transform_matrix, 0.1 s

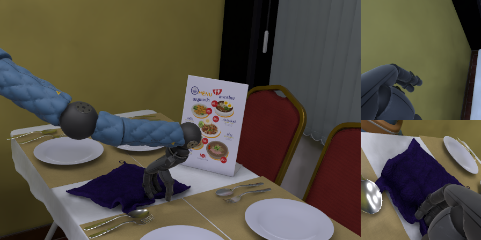R 206 -718 23, -2 -13 -99, 39 91 -13, 37, tips 17 20 123, 26 74 125, 6 74 125, -15 74 121. L 496 -49 576, 0 0 -100, -100 0 0, 96, tips 17 13 122, 29 -106 123, 6 -107 125, -18 -107 121. Camera -992 -969 712, 92 16 -35, 18 -98 5
right matrix: -0.921 0.389 -0.018 0.206 0.388 0.912 -0.132 -0.718 -0.035 -0.128 -0.991 0.023; gripper: 0.037; thumb: 0.017 0.020 0.123; index: 0.026 0.074 0.125; middle: 0.006 0.074 0.125; ring: -0.015 0.074 0.121
left matrix: 0.002 -1.000 -0.002 0.496 -1.000 -0.002 -0.004 -0.049 0.004 0.002 -1.000 0.576; gripper: 0.096; thumb: 0.017 0.013 0.122; index: 0.029 -0.106 0.123; middle: 0.006 -0.107 0.125; ring: -0.018 -0.107 0.121

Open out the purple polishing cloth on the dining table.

right matrix: -0.919 0.394 -0.021 0.206 0.393 0.910 -0.133 -0.717 -0.033 -0.131 -0.991 0.026; gripper: 0.038; index: 0.026 0.077 0.125; middle: 0.006 0.072 0.125
